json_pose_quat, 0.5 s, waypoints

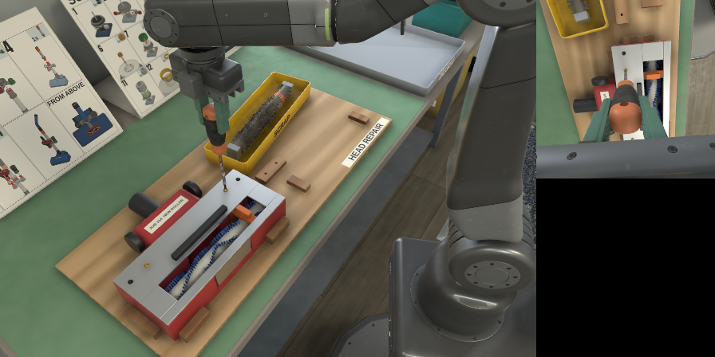R 519 -106 1123, 0 0 -100, -89 45 0, 31. Base. Camera 306 434 1600, 15 -66 -74, -98 -19 -3
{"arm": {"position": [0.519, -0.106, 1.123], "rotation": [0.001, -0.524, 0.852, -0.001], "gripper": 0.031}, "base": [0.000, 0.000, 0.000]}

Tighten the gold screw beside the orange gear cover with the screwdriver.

{"arm": {"position": [0.518, -0.106, 1.114], "rotation": [0.001, -0.785, 0.619, 0.001], "gripper": 0.022}}
